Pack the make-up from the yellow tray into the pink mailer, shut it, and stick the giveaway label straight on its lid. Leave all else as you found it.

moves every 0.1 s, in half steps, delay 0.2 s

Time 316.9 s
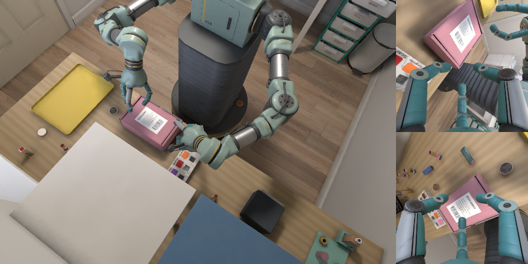C567 R452713370490588454518547586060t500462647i533519646m467520647e424696449 L502716343459569560439430538050t500533646i529483646m471484647e583678350

R497496505
hold
hold
hold
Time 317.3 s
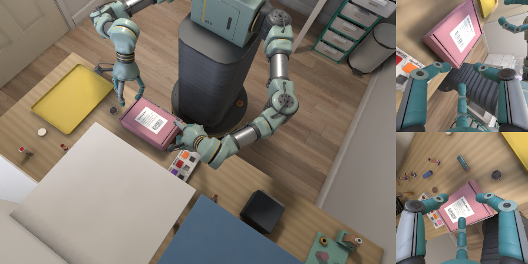C567 R449711372490588454518547586060t500462647i533519646m467519647e423695451 L502716343459569560439430538050t500533646i529483646m471484647e583678350

hold
hold
hold
hold
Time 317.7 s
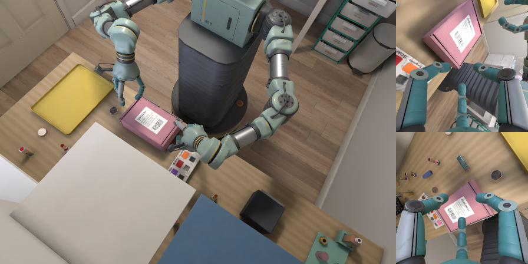C567 R449711372490588454518547586060t500462647i533519646m467519647e423695451 L502716343459569560439430538050t500533646i529483646m471484647e583678350

hold
hold
hold
hold
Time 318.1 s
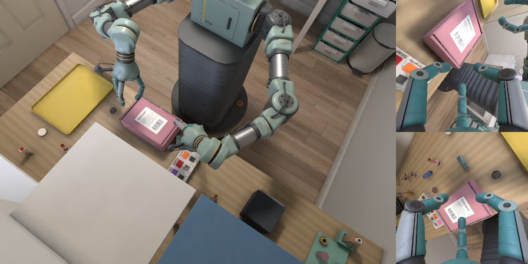C567 R449711372490588454518547586060t500462647i533519646m467519647e423695451 L502716343459569560439430538050t500533646i529483646m471484647e583678350

done
